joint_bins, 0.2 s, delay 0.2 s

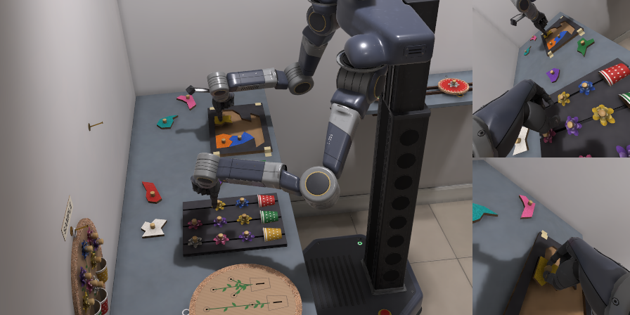R joints 47 27 -60 82 -15 -107 102, 444 -364 818, -1 -3 -100, -12 -99 3, 4, tips 15 32 124, 16 57 126, 6 45 64, -10 42 58, -22 41 52. L joints 50 54 -81 74 87 -71 -68, 494 167 859, 0 0 -100, -12 99 0, 13, tips 15 -27 124, 15 -67 125, 6 -44 74, -10 -40 66, -21 -39 60. Torso joints 625. Base. Camera 457 1503 1992, -3 -80 -59, -99 8 -6

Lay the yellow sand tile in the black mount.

127 128 129 125 128 130 129 0 128 128 128 128 128 128 128 128 128 128 128 128 128 128 128 128 128 128 128 128 128 128 33 128 128 128 128 128 128 128 128 128 128 128 128 128 128 128 128 128 128 128
